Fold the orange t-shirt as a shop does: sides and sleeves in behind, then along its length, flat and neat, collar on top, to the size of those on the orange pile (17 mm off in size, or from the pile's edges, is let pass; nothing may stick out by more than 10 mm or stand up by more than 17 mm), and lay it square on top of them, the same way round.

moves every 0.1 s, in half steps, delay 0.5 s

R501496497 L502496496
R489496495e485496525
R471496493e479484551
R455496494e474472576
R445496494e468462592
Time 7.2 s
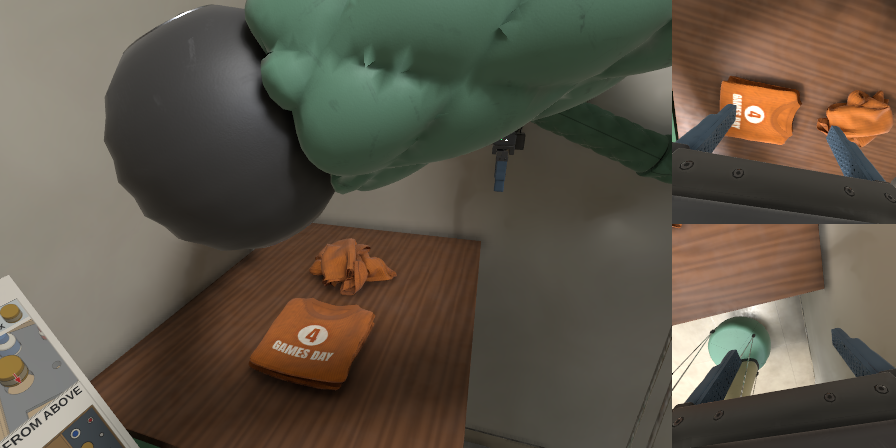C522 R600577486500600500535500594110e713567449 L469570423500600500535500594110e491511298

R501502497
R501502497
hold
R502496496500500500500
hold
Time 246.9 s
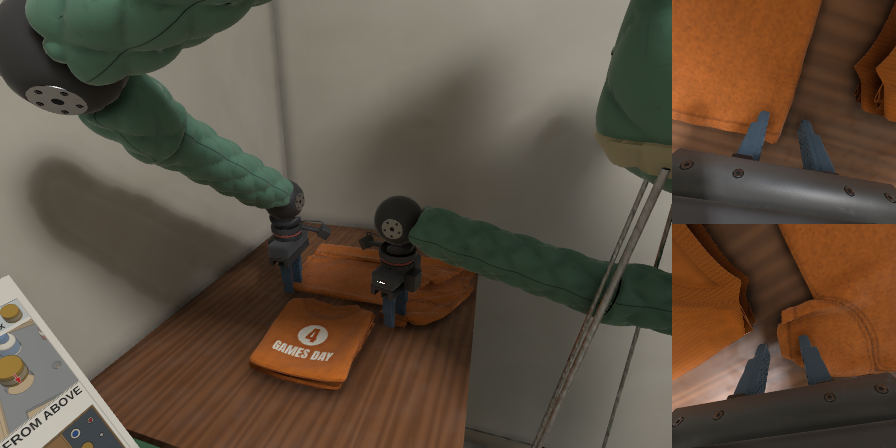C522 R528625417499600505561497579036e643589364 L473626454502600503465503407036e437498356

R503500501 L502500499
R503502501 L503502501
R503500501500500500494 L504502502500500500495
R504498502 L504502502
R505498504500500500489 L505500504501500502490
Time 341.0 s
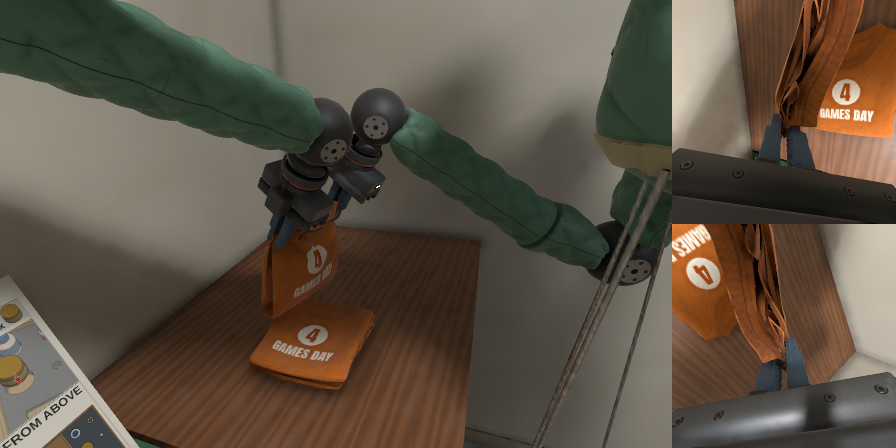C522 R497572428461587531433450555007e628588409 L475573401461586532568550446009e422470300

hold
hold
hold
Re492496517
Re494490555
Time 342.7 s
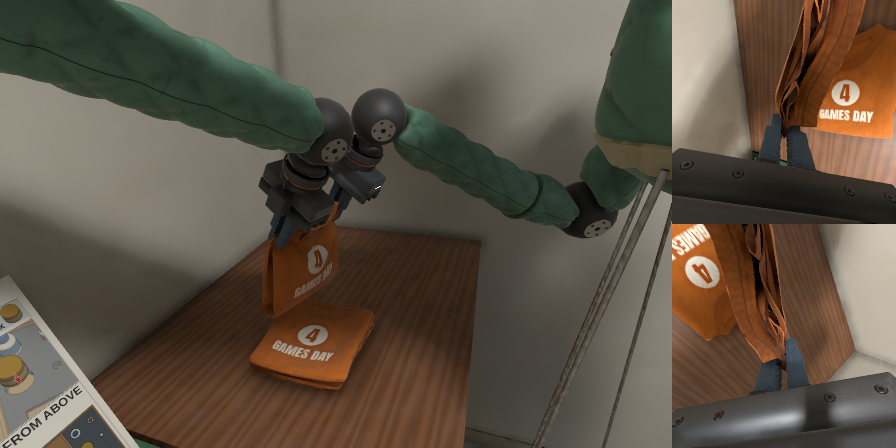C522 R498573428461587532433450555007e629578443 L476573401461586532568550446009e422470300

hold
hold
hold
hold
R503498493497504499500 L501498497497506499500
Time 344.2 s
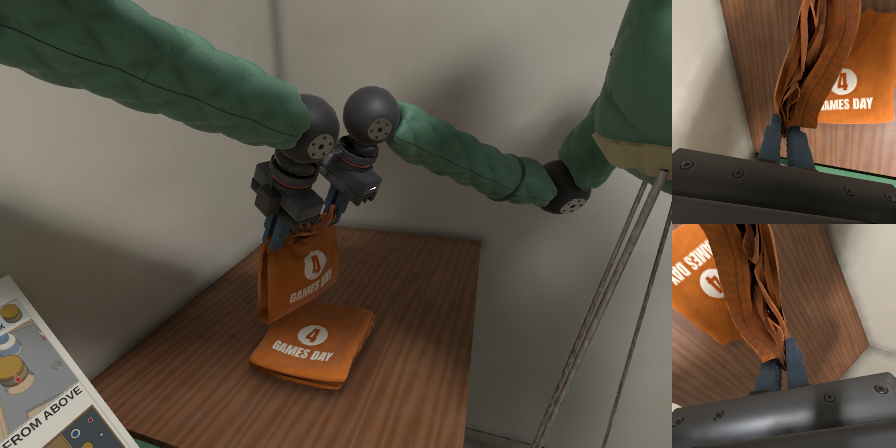C522 R497573423467590529436456563007e623571454 L473573398467590530563545437009e422466295

R501500470489516495500 L491498487489516495500
R500498468489516495500 L491498487489516495500e503494479
R501500470489516495500 L490498485489516495500e505506472
R500500468489516495500e473506468 L489498483489516495500e504502478
R501500466489516495500e468492503 L487496485489516495500
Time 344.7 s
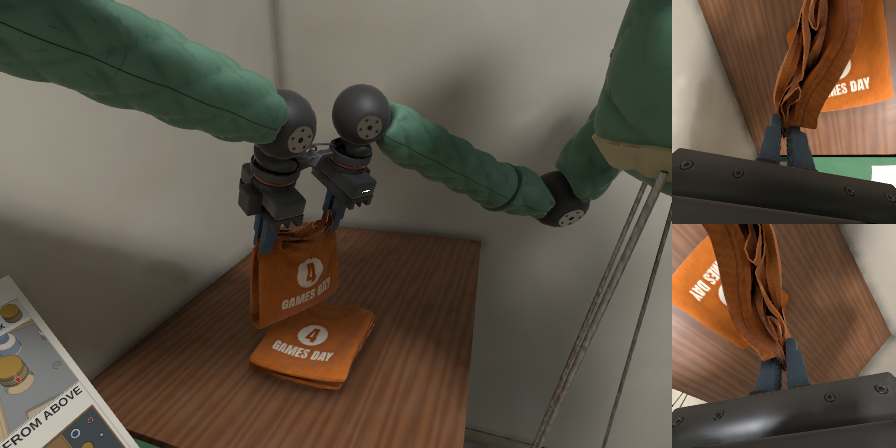C522 R497574416474593526444463574007e618574445 L470573395474593527556537426009e423465287

R501498466489518495500e462470543 L488496486488516496500
R501500470489518495500e461462556 L488498486487518495500
R502502472488518493500e464468539 L489498488488518493500
R503500469487518495500e471480518 L492496488489518495500
R503496469486516497500e478492500 L498498489486518497500e499506506
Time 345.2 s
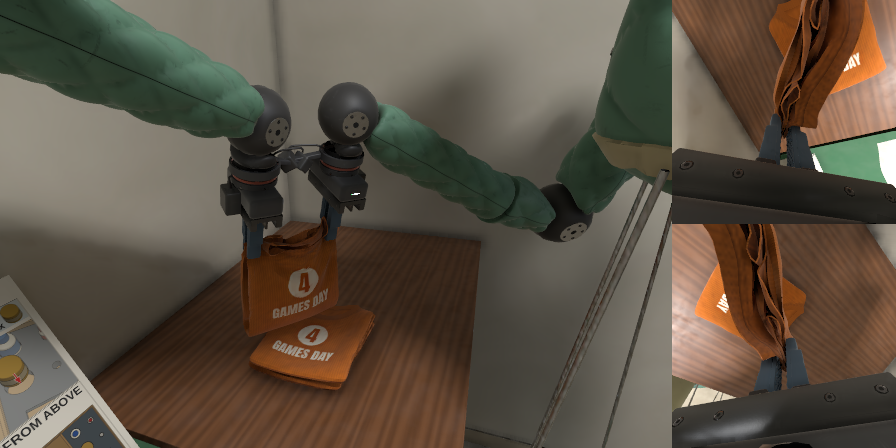C522 R496575408482596520455474585007e613578434 L466573391482596521545527415009e424464280

R504496473486516497500e488502489 L503498493486516497500e498518511
R505498475486518497500e492506481 L504500495486516497500
R506498477486518497500e495508479 L503498498487516499500
R505500479486516497500e495508479 L504498499486516500500
R506500477484516499500e493502490 L503500498484516499500
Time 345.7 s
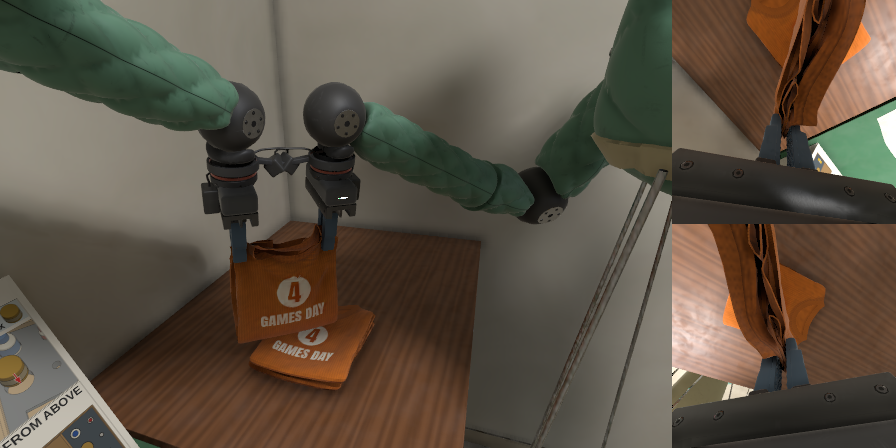C522 R496575399490599513469485594007e605571444 L462573388490599512531515406009e424460279

R505498475486516500500e491494504 L503500498486516497500
R503496476487516499500e489490512 L503500498486516497500
R506498477486516497500e490490514 L502498496486516497500
R506498477486516497500e491490516 L502498496486516497500
R504498478486516497500e491488518 L503498498487516499500
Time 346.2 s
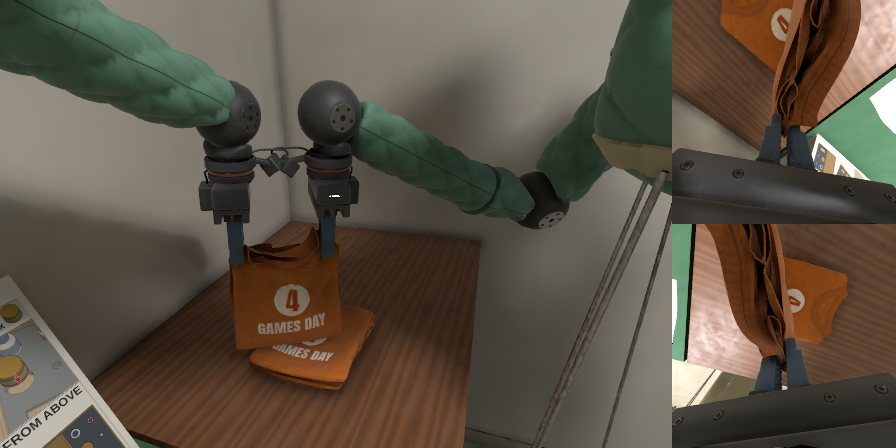C522 R496575392494600501484498599007e605573439 L462574386493600501516502401008e423461283

R504498478486516497500e492486520 L503498498487516499500
R505498479486516497500e494486519 L503498498487516499500
R505498479487516499500e494488519 L503498498487516499500
R505496479487514499500e496492512 L503500498487514499500
R504496481487514499500e499498506 L506500498489512498500
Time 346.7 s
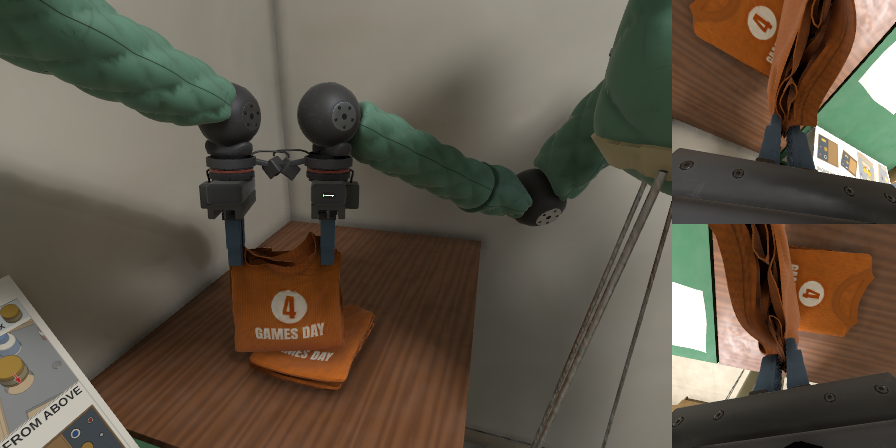C522 R497576386495599490499510599007e604571442 L462574386495599488501488401008e422459291

R503498483487514502500e505500504 L508498497487512499500
R507500485487512502500e509500506 L509498499487512502500
R507498488487510502500e508498509 L509498503488512503500e499512534
R505498489489510502500e507498507 L508500502489510502500e500522524
R505498489489510502500e509504499 L507500500488510501500e501524523
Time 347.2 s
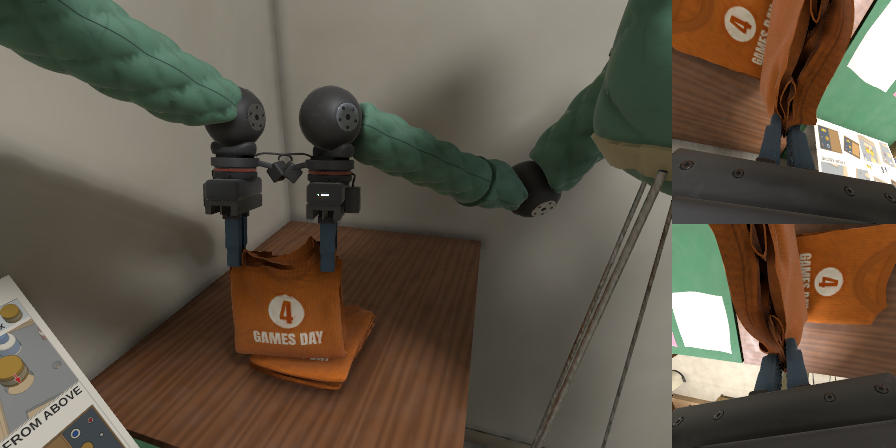C522 R497576381495598480512521597007e604568447 L462575385494597479487478403008e421458298

R507498488489510502500 L507498500489510502500
R507498488489510502500 L509500499489508502500e500516524
R506496491491508501500 L508498502491508501500e501512526
R504498495
R503498498498502501500
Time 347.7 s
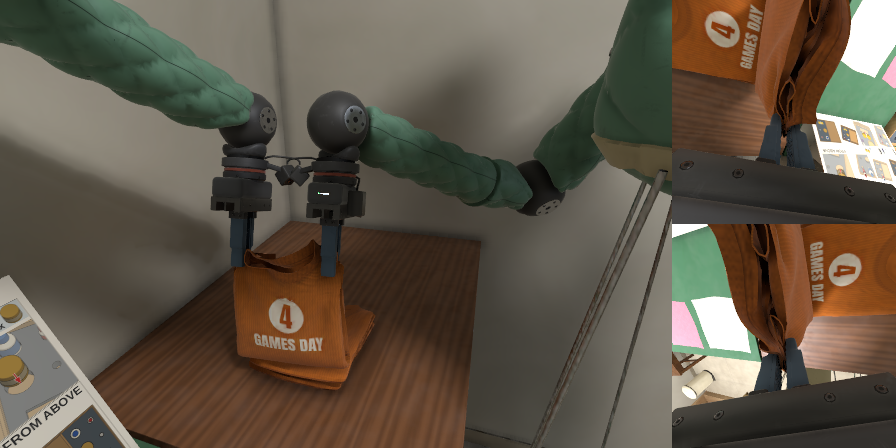C522 R498576377491594469523533592007e607569449 L463576385490594468476466409008e421460306

hold
hold
hold
hold
hold
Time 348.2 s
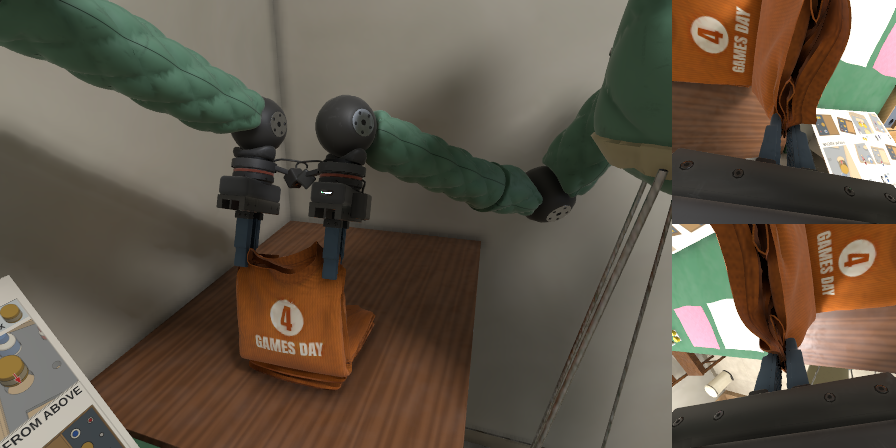C522 R498576374487592462529540587007e611571446 L465576386487591461470459414008e421462311

hold
hold
hold
hold
hold
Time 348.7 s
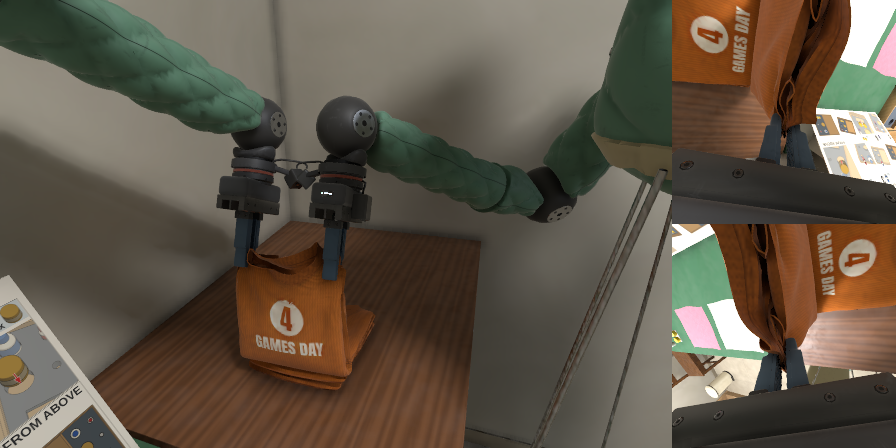C522 R499576374487592462530540587007e612572446 L464576386487591461470459414008e421462311

hold
hold
hold
hold
hold
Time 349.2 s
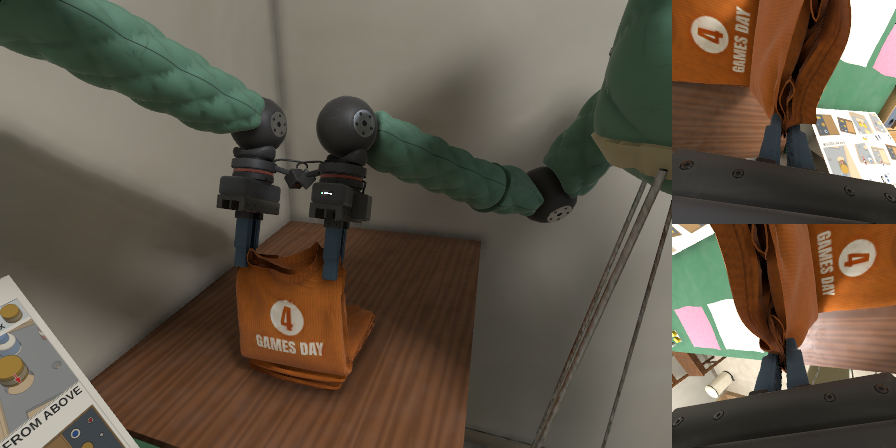C522 R499576374487592462530540587007e612572446 L464576386487591461470459414008e421462311

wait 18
R501498497497500499500 L502498496498500501500
R498500494496500501500 L501500494497500502500
R497500492496500501500 L498502494497500502500
R497500492495500503500 L497502492497500502500
R495502493495500503500 L496502491494500502500
R497502492494500502500 L496502491494500502500
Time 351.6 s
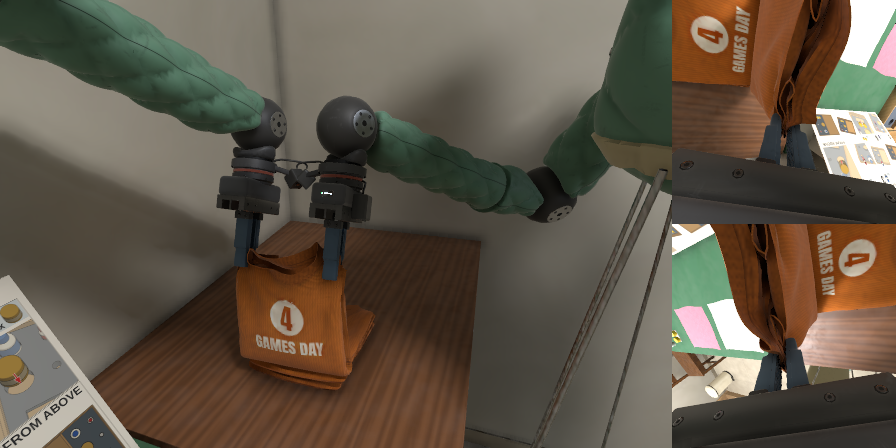C522 R499576374487592462530540587007e612572446 L464576386487591461470459414008e421462311

R496502491494500502500 L497504492494500502500
R497504492494500502500 L497506492
R499506496 L499508496497500502500
R501508497497502502500 L503508498497500502500
R502510499497502502500 L504508499497500502500
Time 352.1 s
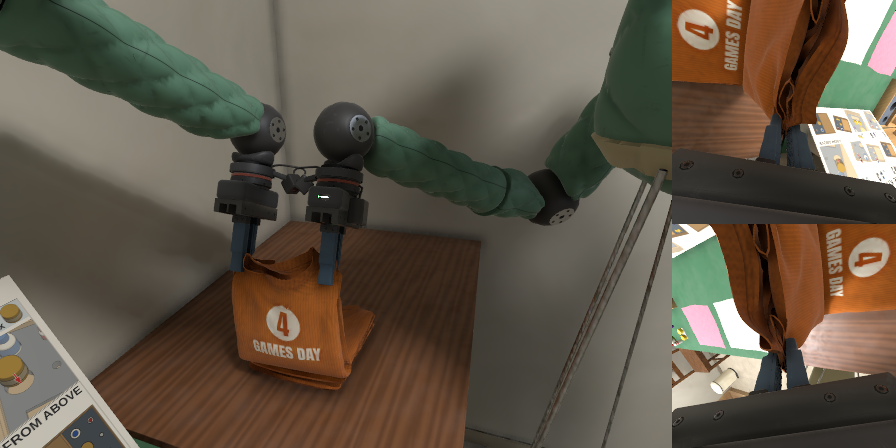C522 R497578372486590458529544585007e612572445 L463577384485589458471455416008e421463312

R503510501496500501500 L503508501497500502500
R504508499496500501500 L503508501
R504506499 L502506499498500501500
hold
R503500501498500501500 L503498501
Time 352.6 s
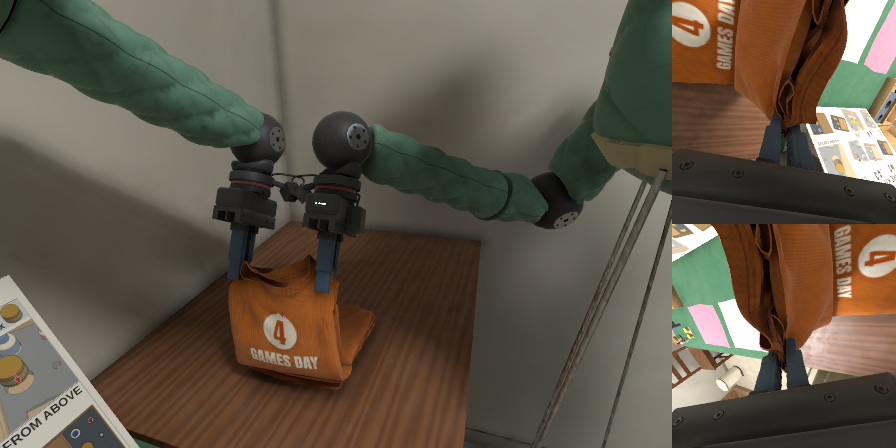C522 R496580371484588454529548583007e613574443 L462580382484588454472452417008e421464313

R506500508497500502500 L507498510496500501500
R510500518495500503500 L510500518494500502500
R511500524494500502500 L513500523494500502500e505502550
R510500522494500502500 L513500523494500502500e506504547
R509500520494500502500 L510500522495500503500
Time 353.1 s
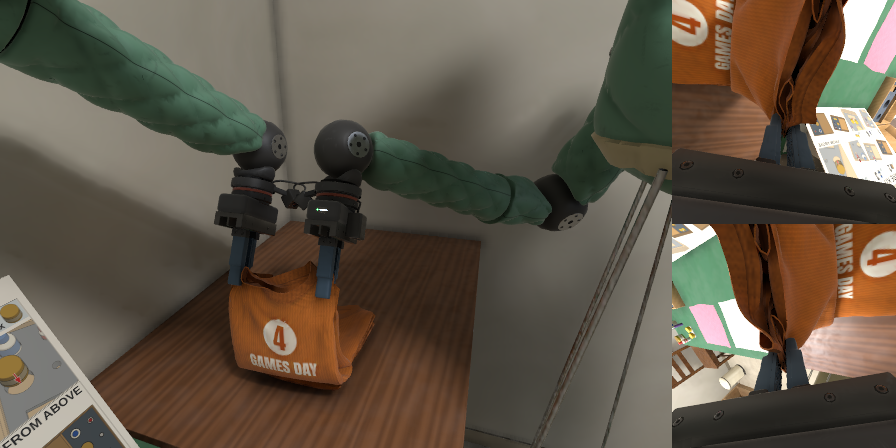C522 R496582371484587453528550582007e615575442 L462582382483587453472450418008e421465315

R511500519492500503500 L508500519495500503500
R510500518492500503500 L511500519494500502500
R509500520494500502500 L512500521494500502500
R510500522494500502500 L512500521492500503500
R512502521494500502500 L510500522492500503500
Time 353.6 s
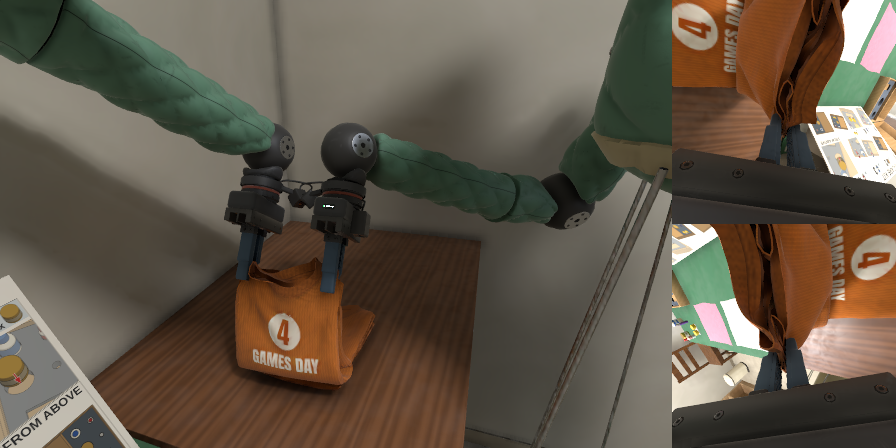C522 R498583376483584449527554580007e620575444 L464583388482584449473446421008e422466324

R510504522492500503500 L510504522494500502500
R509506520492500503500 L509506520495500503500
R511510519494502502500 L508508519495500503500
R511510519495500503500 L511508519494500502500
R509510520495500503500 L510508518494500502500
